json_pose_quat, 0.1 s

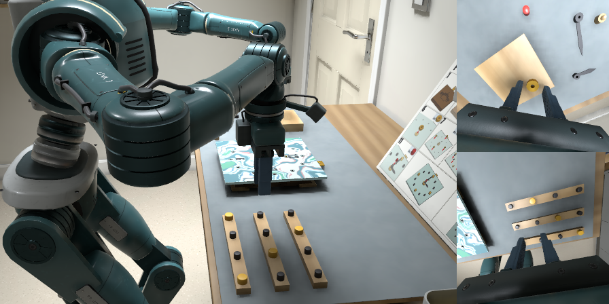R 348 -260 120, 1 0 -100, 1 -100 0, 31. L 470 327 61, 0 1 -100, -72 70 1, 39. Base. Camera 218 -958 498, 9 91 -41, 99 -10 0
{"right": {"position": [0.348, -0.260, 0.120], "rotation": [0.001, -1.000, -0.006, -0.003], "gripper": 0.031}, "left": {"position": [0.470, 0.327, 0.061], "rotation": [0.000, -0.390, 0.921, 0.003], "gripper": 0.039}, "base": [0.000, 0.000, 0.000]}

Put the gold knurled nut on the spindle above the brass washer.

{"right": {"position": [0.348, -0.260, 0.121]}, "left": {"position": [0.472, 0.327, 0.058]}}
